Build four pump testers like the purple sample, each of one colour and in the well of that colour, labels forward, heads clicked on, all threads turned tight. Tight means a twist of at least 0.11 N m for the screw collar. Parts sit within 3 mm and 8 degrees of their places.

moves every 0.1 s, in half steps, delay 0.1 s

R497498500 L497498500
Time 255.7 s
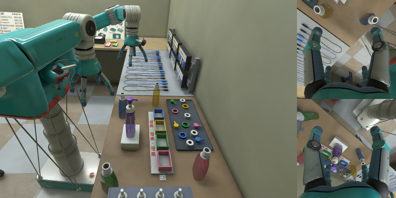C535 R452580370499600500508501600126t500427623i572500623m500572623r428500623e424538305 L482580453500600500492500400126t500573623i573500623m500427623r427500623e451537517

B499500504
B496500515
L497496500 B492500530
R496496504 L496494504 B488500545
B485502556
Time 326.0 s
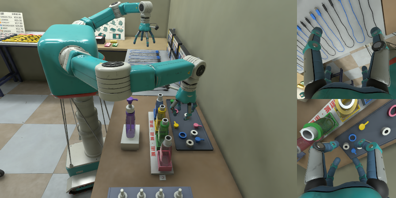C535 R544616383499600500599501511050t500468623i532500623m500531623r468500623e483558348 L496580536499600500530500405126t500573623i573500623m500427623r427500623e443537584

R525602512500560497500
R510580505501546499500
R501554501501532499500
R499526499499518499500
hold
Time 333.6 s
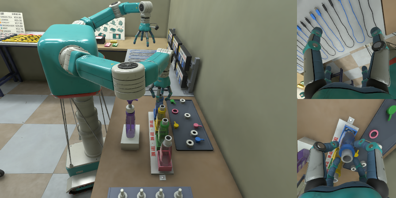C535 R519613418499600500594501467050t500468623i532500624m500532623r469500624e488556353 L496580536499600500530500405126t500573623i573500623m500427623r427500623e443537584

R522456512500510500500
R551476529500514500500
R576492545500516500500
R574512543500516500500
R558530534499514499500e532516550
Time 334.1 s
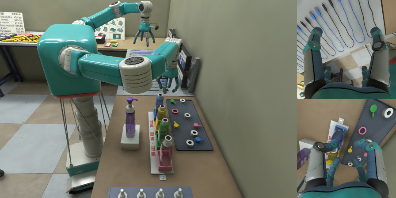C535 R532606425498600500590501456050t500468623i532500624m500532623r469500624e497558365 L496580537499600500530500405126t500573623i573500623m500427623r427500623e443537584

R543558523500516497500
R534584520501518499500
R528602515500518500500
R523602514499518499500
R515582511500516497500
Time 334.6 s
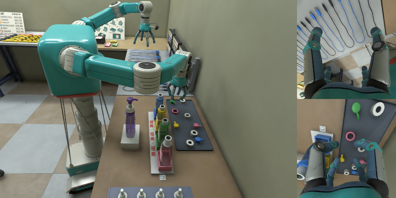C535 R543627431498600500581501442050t500468623i532500624m500532623r469500624e502569374 L496580536499600500530500405126t500573623i573500623m500427623r427500623e443537584

R508554506501510499500
R504526502
hold
hold
hold
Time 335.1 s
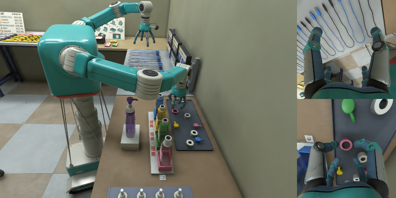C535 R546638433499600500578501437050t500468623i532500624m500532623r469500624e503574376 L496580537499600500530500405126t500573623i573500623m500427623r427500623e443537584

hold
R497514500
R496530498
R497536497500502500500
R499530499
R500528500e500508506
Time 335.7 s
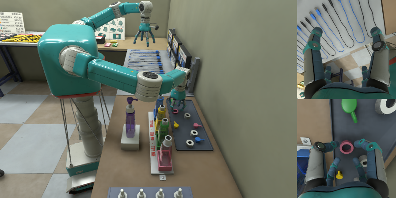C535 R545644432499600500577501436050t500468623i532500624m500532623r469500624e502577376 L496580536499600500530500405126t500573623i573500623m500427623r427500623e443537584

R500524500
R497512500
hold
hold
hold
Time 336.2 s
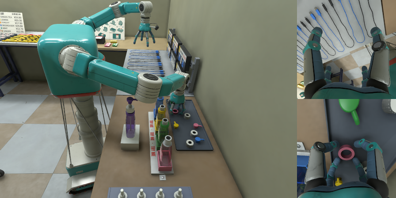C535 R545649433499600500577501436050t500468623i532500623m500532623r469500623e503578377 L496580537499600500530500405126t500573623i573500623m500427623r427500623e443537584

Rt500506500i494500500m500495500r506500500
hold
Rt500506500m500494500r506500500
Rt500506500i494500500m500494500r506500500
Rt500506500i494500500m500494500r506500500
Rt500506500i494500500m500494500r506500500
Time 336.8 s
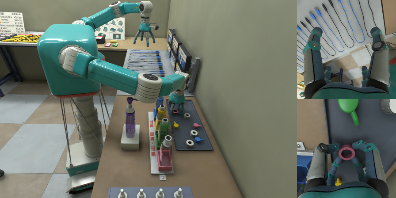C535 R545649433499600500577501436035t500477624i525500624m500525624r476500624e502578377 L496580536499600500530500405126t500573623i573500623m500427623r427500623e443537584

Rt500500499i496500499m500499499r501500499
Rt500510495i487500494m500486494r514500494
Rt500518491i475500487m500474487r526500486
Rt500524487i468500481m500467481r533500480
R499480499m500468481
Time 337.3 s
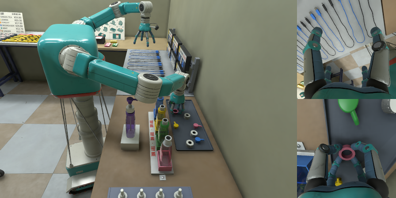C535 R545649432499600500577501436031t500479623i523500623m500523623r478500623e502578377 L496580536499600500530500405126t500573623i573500623m500427623r427500623e443537584

R499452496
R496422484r531500481
R491400470
R486390458
R485388454
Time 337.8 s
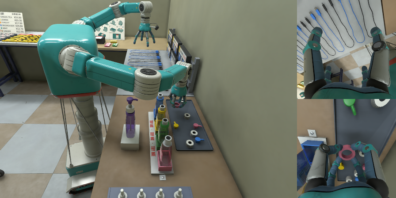C535 R544628426499600500577501436031t500479623i522500623m500523623r478500623e500568369 L496580536499600500530500405126t500573623i573500623m500427623r427500623e443537584

R484396444
R480410431500500500500
R477428415e452452438
R472448401
R470462392
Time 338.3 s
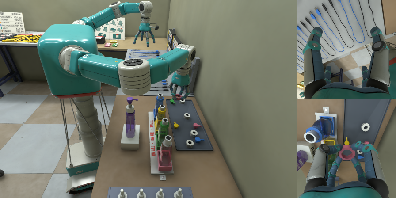C535 R538606406500600500577500436031t500479623i522500623m500523623r478500623e488555354 L496580537499600500530500405126t500573623i573500623m500427623r427500623e443537584

R468470388
R468472385
R468472388
R467472387
R467472387
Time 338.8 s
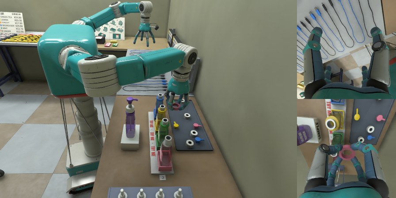C535 R530599375499600501577501436031t500479623i522500623m500523623r478500623e467547339 L496580536499600500530500405126t500573623i573500623m500427623r427500623e443537584

R468472388
R468474391
R474478410
R482484435
R490490463
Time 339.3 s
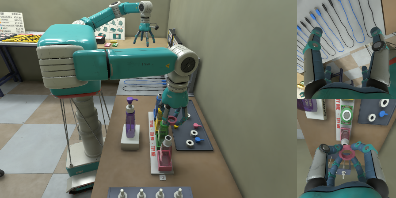C535 R522594350499600501577501436031t500479623i522500623m500523623r478500623e452540335 L496580536499600500530500405126t500573623i573500623m500427623r427500623e443537584

R495494486
hold
hold
hold
R500526500
R499554501
